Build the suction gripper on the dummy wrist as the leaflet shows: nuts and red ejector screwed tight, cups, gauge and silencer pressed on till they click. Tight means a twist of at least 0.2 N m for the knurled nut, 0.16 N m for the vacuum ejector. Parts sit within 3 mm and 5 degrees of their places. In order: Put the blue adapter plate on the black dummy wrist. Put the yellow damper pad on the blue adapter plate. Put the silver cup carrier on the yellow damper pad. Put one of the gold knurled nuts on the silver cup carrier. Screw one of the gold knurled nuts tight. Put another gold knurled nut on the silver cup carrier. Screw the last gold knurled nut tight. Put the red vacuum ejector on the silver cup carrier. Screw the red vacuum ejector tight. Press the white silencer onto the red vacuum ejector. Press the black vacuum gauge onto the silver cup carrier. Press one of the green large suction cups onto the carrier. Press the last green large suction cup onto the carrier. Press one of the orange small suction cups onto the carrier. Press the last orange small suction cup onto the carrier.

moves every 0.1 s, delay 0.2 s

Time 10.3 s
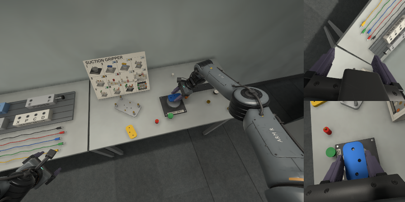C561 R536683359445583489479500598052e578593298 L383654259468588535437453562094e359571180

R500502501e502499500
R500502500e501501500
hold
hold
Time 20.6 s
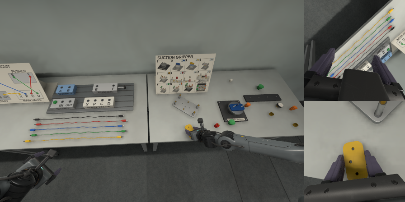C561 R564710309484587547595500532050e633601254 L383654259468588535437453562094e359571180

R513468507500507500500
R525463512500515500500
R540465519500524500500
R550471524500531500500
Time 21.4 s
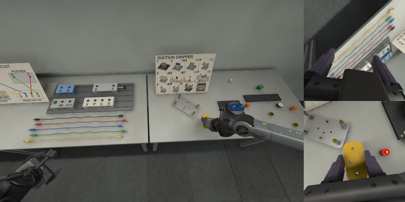C561 R590687320510586549598501479050e640587250 L383654259468588535437453562094e359571180

R560488525500537500500e491502516
R560489524500537499500e488506519
R559491524499537499500
R557493524500537500500
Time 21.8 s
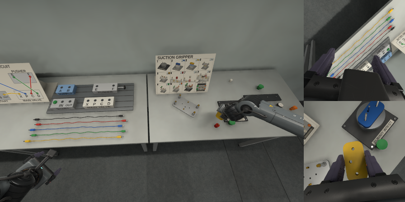C561 R619681332537587534567501426050e637586257 L383654259468588535437453562094e359571180

R553496522500534500500
R549499520500532499500
R538504515500526499500
R524509510500517500500
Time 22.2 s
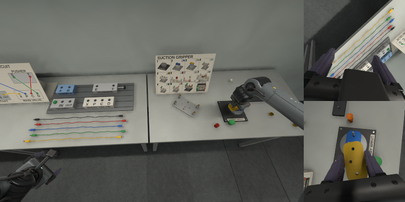C561 R641679341548587514527500404050e631590265 L383654259468588535437453562094e359571180

R514510505500509500500
R507507502500504499500
R503503501500502499500
hold
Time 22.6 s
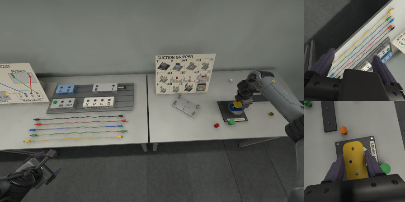C561 R650682344550587502504500400050e621594274 L383654259468588535437453562094e359571181

hold
hold
R499503501
R498505501
R499504500
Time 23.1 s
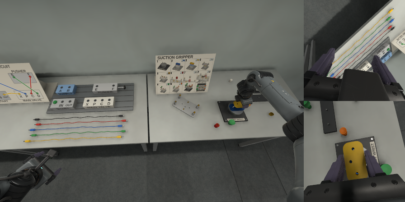C561 R651683345550586502503500400050e620595275 L383654259468588535437453562094e359571180

R500503500
R501503500
R500503500
R500503500
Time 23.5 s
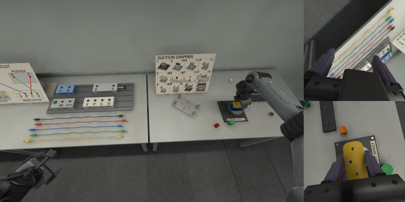C561 R651684345550586502503500400050e619595275 L383654259468588535437453562094e359571180

R500503500
hold
hold
hold
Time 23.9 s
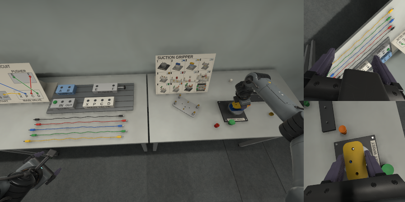C561 R651685345550586502503500400050e619596276 L383654259468588535437453562094e359571180

hold
R500506500
R500511500
R499513500
R499512501
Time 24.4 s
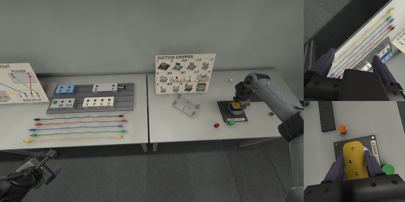C561 R651687345550586502503500400050e618597276 L383655259468588535437453562094e359571180

R500510501
R500506500
R499503500
hold
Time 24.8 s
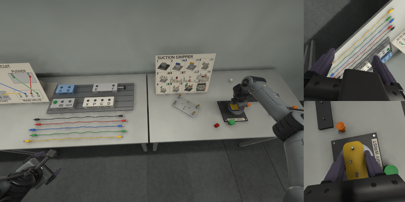C561 R651692345550586502503500400050e616599277 L383654259468588535437453562094e359571181

hold
R500501500500500500515
hold
hold
hold
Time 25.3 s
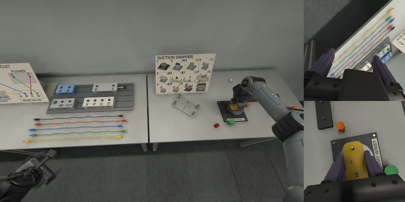C561 R651692345550586501503500400050e616599277 L383655259468588535437453562094e359571180

hold
hold
hold
R500500500
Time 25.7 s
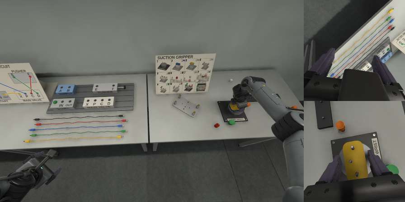C561 R651692345550586502503500400065e616599277 L383654259468588535437453562094e359571180

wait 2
R494491500500499500530
R486483501500495500500
R474483504500482500500
R463489505500469500500
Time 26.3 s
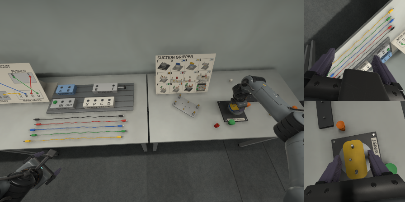C561 R649690345550586502505500400065e617599276 L383654259468588535437453562094e359571180

R454494505500460500500
R447497506500453501500
R444500506499448501500
R443502506500446500500
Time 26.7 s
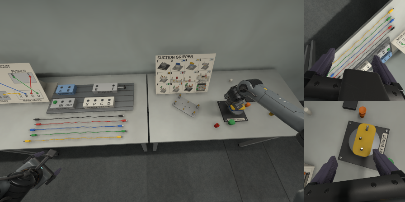C561 R631685347543586526552500414093e627594268 L383654259468588535437453562094e359571180

R443503505500447501500
R443504504500447501500
R442504504501446501500e500496502
R441505503501446501500
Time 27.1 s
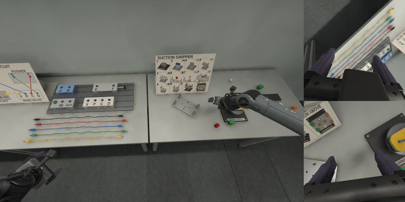C561 R607686350512587548597500477094e634589260 L383654259468588535437453562094e359571180

R441507504501447501500
R442511503500448501500
R451513503500458501500
R467513504501474500500
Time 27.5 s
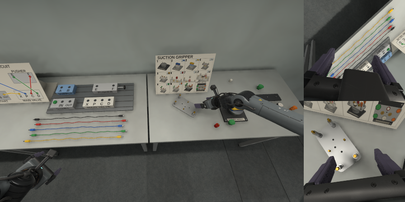C561 R578690351469587539578500562094e629591266 L383654259468588535437453562094e359571181

R483511502500487500500
R493506501500495500500
R498502501500498500500
hold
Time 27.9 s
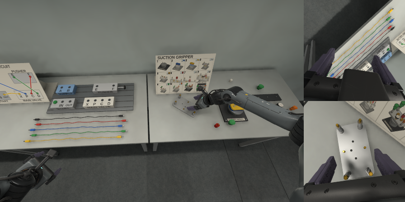C561 R568694352460587530559500580094e623595273 L383654259468588535437453562094e359571180

hold
R499502500
R495510503
R490520506
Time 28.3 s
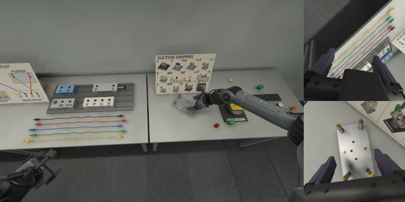C561 R568695352460587529559500581094e622595273 L383654259468588535437453562094e359571180

R487525508
R488524508
R492519506
R495513504
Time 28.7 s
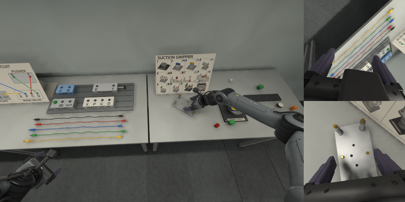C561 R564703355459587529559500581094e617599276 L383654259468588535437453562094e359571181

R497506502
hold
hold
R501500500500500500460
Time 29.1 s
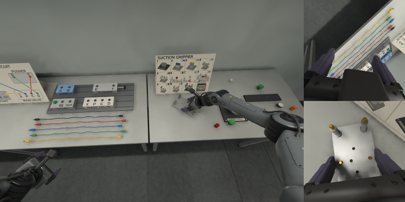C561 R562708357459587529559500581094e611603278 L383654259468588535437453562094e359571180

R501500500500500500460
R500500500500500500460
hold
hold
R500500500500500500460
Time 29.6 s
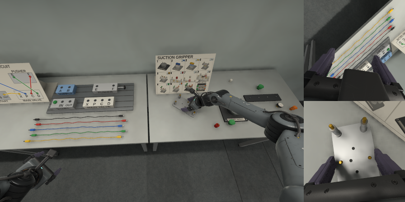C561 R562708357460587529559500581087e611603278 L383654259468588535437453562094e359571180

R500500500500500500490
R500500500500500500490
R500500500500500500490
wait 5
R504492497
R509482494
R515471494501502500500
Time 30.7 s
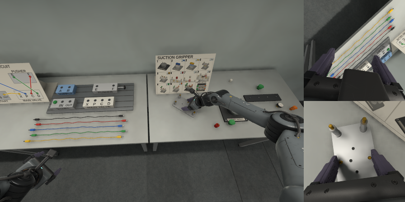C561 R562708357460587529559500581079e611603278 L383654259468588535437453562094e359571180

R521464493501505500500
R530460491500513501500
R540461491500522501500
R548465494500531501500
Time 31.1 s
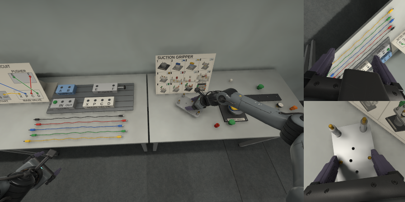C561 R569695352462587532564499577079e625594270 L383654259468588535437453562094e359571180

R552471496500538501500
R555477498500543500500
R556482499500546500500
R555486500500547500500
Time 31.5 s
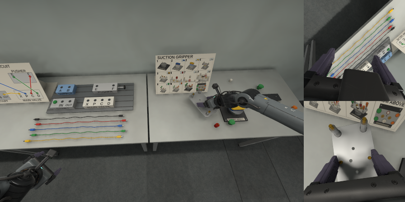C561 R591682349482587547594500535079e636585258 L383654259468588535437453562094e359571180

R553490500500547500500
R553492499500548500500
R552493498501548500500e489504516
R552495498500548499500e486506521
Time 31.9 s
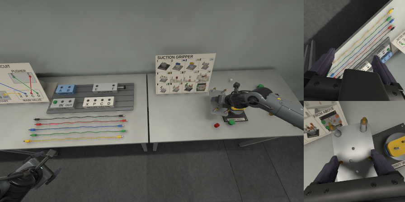C561 R615677348518587546593500464079e637584257 L383654259468588535437453562094e359571180

R550497498500547499500e481510525
R548500496500547500500
R544503495500544500500
R531508496499532499500
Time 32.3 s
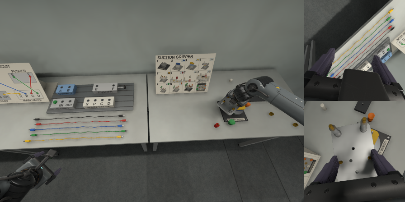C561 R637675347544587523546500411079e629588268 L383654259468588535437453562094e359571181

R517510498499518499500
R507507499500509500500
R504503499500504500500
hold
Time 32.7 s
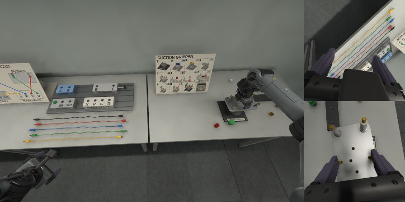C561 R649679345550587503507500400079e622592275 L383654259468588535437453562094e359571181

hold
hold
R500501501
R501503501
